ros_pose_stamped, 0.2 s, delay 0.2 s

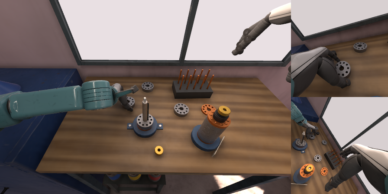R 437 -245 1124, 0 0 -100, 91 42 0, 96, tips 15 -12 123, 21 106 124, 4 106 125. L 545 84 867, 17 -37 -91, -91 -41 0, 45, tips 15 -5 124, 16 -88 126, 7 -44 74. Base. Head 1 46. Camera 189 1 1267, 69 1 -72, 2 -100 0
right_pose: {position: {x: 0.4372, y: -0.2453, z: 1.1240}, orientation: {x: -0.539, y: -0.843, z: 0.000, w: 0.000}}
right_gripper: {position: 0.0960}
right_thumb: {thumb_x: 0.0150, thumb_y: -0.0120, thumb_z: 0.1231}
right_index: {index_x: 0.0212, index_y: 0.1056, index_z: 0.1242}
right_middle: {middle_x: 0.0040, middle_y: 0.1063, middle_z: 0.1253}
left_pose: {position: {x: 0.5453, y: 0.0838, z: 0.8672}, orientation: {x: 0.820, y: -0.533, z: 0.174, w: 0.112}}
left_gripper: {position: 0.0455}
left_thumb: {thumb_x: 0.0152, thumb_y: -0.0055, thumb_z: 0.1244}
left_index: {index_x: 0.0155, index_y: -0.0882, index_z: 0.1255}
left_middle: {middle_x: 0.0066, middle_y: -0.0437, middle_z: 0.0739}
base: {forward: 0.0000, left: 0.0000, turn_left: 0.000}
head: {pan: 0.017, tilt: 0.804}

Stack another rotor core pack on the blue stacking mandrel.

right_pose: {position: {x: 0.4373, y: -0.2452, z: 1.1240}, orientation: {x: -0.539, y: -0.843, z: 0.000, w: 0.000}}
left_pose: {position: {x: 0.5452, y: 0.0837, z: 0.8673}, orientation: {x: 0.820, y: -0.534, z: 0.174, w: 0.112}}
left_gripper: {position: 0.0346}
left_thumb: {thumb_x: 0.0152, thumb_y: -0.0129, thumb_z: 0.1244}
left_index: {index_x: 0.0155, index_y: -0.0795, index_z: 0.1255}
left_middle: {middle_x: 0.0066, middle_y: -0.0437, middle_z: 0.0736}
base: {forward: -0.0002, left: 0.0000, turn_left: 0.000}
